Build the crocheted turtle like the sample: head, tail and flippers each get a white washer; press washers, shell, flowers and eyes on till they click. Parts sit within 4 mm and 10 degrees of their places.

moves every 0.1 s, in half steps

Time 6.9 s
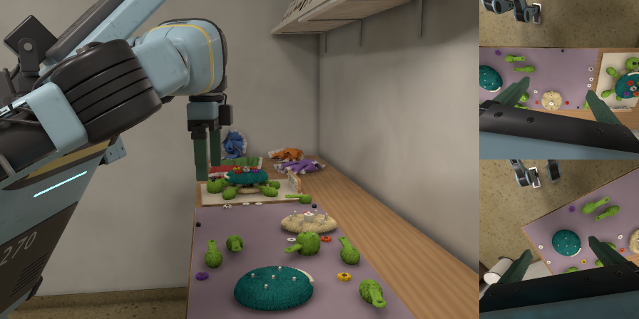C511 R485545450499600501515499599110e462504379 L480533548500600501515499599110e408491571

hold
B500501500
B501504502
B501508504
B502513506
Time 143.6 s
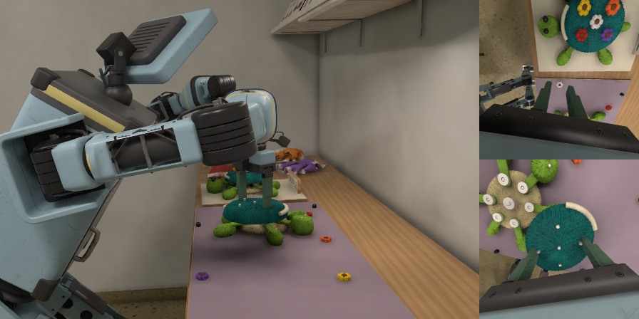C511 R506578511500600500556500417085e494524436 L486566610500600500599500485030e432531662

R491510592500532500500
R493514562502522499500
R497516533502512499500
R499512512
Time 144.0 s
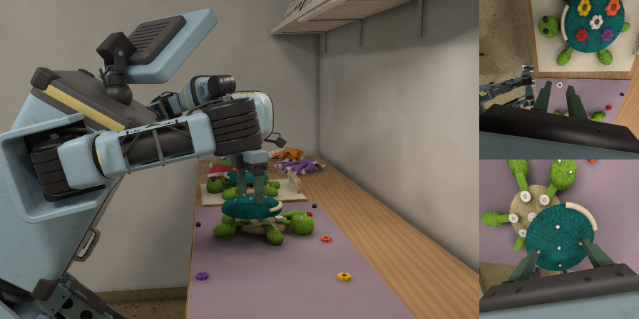C511 R505581526500600500541500409086e496524450 L486566610500600500599500485030e432531662

hold
R500500500
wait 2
R504500507
R508500521
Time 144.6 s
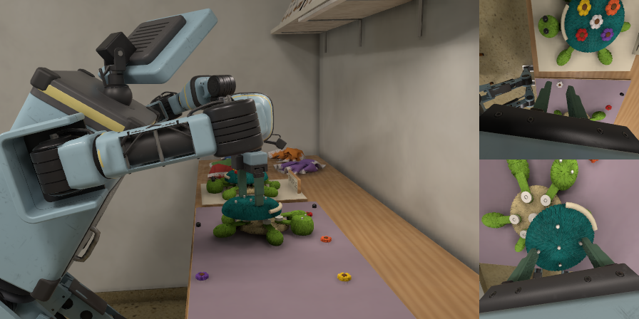C511 R505582526500600500541500409086e497524451 L486566610500600500599500485030e432531662

R517500538
R525500553
R526504561
R526508559501502497500
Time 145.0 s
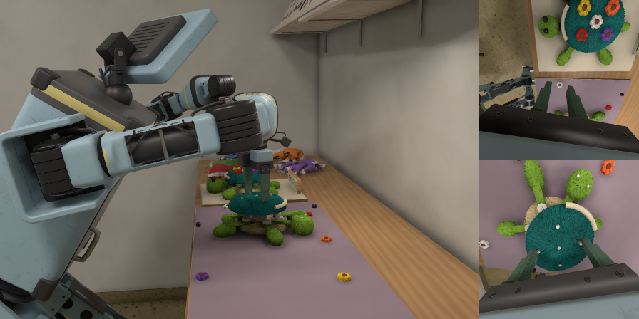C511 R510582537499600500541500409086e497526462 L486566610500600500599500485030e432531662

R519516542
R511524521
R505522506
R501518502
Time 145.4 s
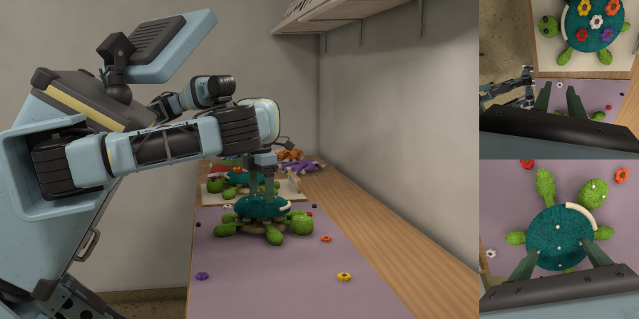C511 R513586543501600500540500408086e497528468 L486566610500600500599500485030e432531662

R498516501
R500516500
R500514500
R500518500
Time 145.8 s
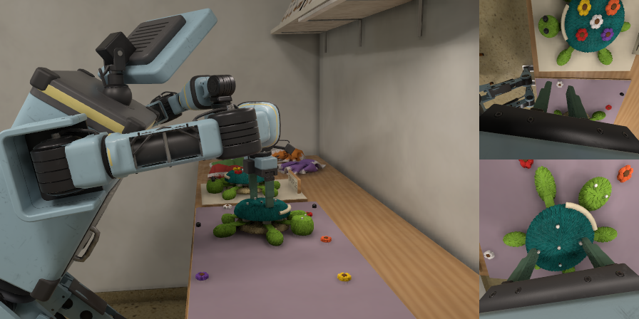C511 R513588543501600501540500408086e497530468 L485565610500600500599500485030e432531662

R500518500498500501500
hold
hold
R500504500500500500500
R500494500
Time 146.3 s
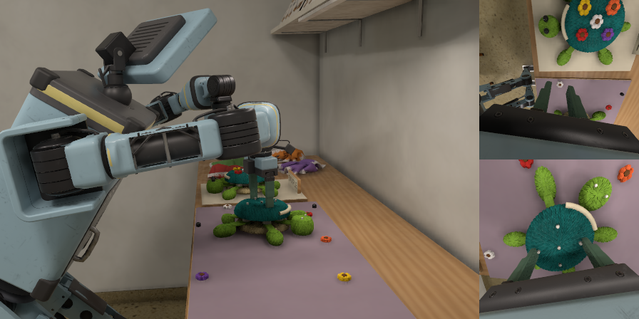C511 R513588543500600501540501408086e497530468 L485566610500600500599500485030e432531662

R500490500
hold
hold
hold
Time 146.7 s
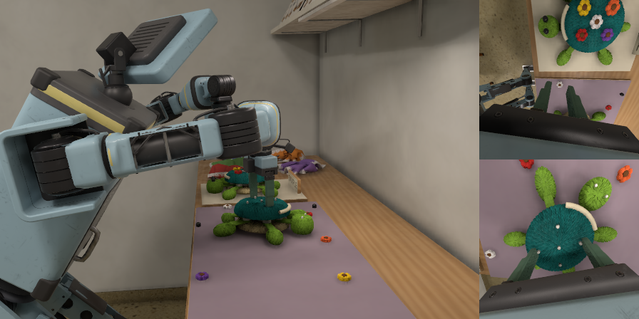C511 R513587543500600501540501408086e497529468 L486566610500600500599500485030e432531662

R500500500 L501500488500500500503
R500504500 L502500474500500500508
R500504500 L505502453
R500500500500500500510 L507508434500500500506
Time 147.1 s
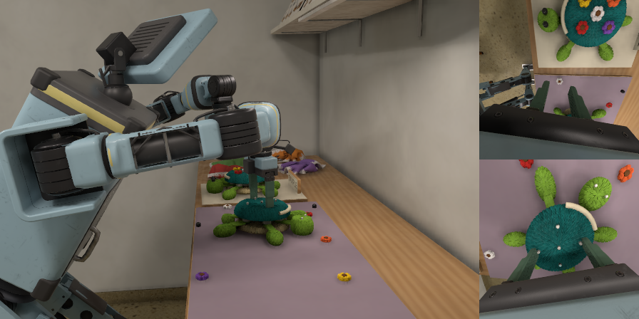C511 R513588543500600501540501408086e497530468 L486566605500600500599500485038e436530660

R500500500 L507538429
R500498500 L507572438
R500488500 L503596462e522522491
R501470497 L503604483
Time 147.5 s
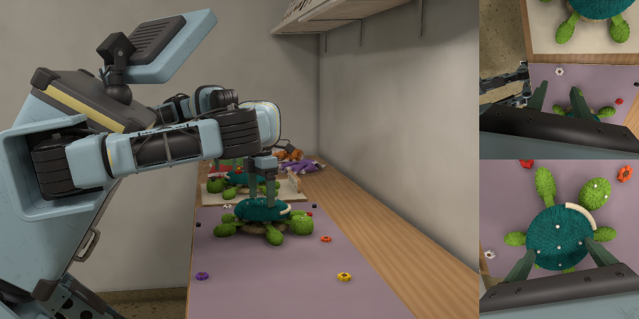C511 R513587543500600501540501408096e497529468 L487579592500600500599500485044e445533656

R507448483500494500500 L502596495
R518436464500486500500 L499582498
R535450428500474500500 L499556498
R547474399498464501500 L500534500
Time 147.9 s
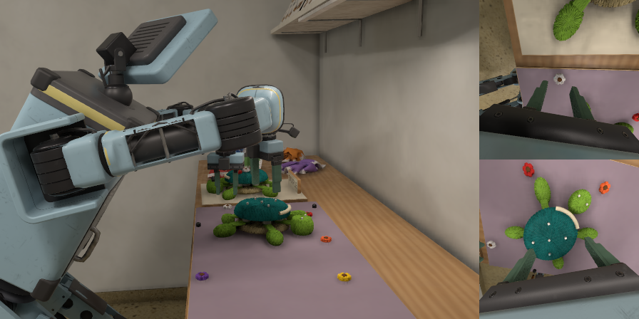C511 R517576534500600501550501413096e497524460 L487597591500600500599500485044e446540656

R556492386498460501500e497502411
R556498386498458501500e491502412 L500504500
R555500384500458500500
R555500384498458501500
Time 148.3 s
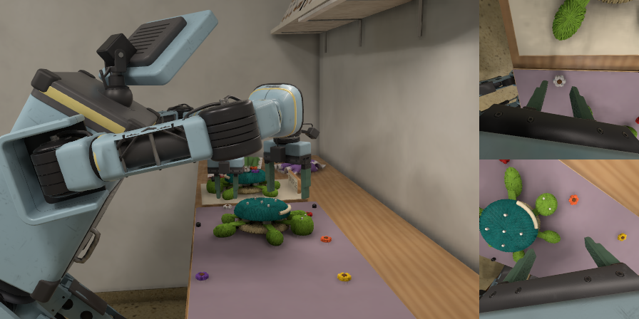C511 R529574509500600501574500433096e495525441 L487599591500600500599500485044e446541656

R556500386498458501500
R556500386498456501500
R555500384500456500500
R556502386500458500500
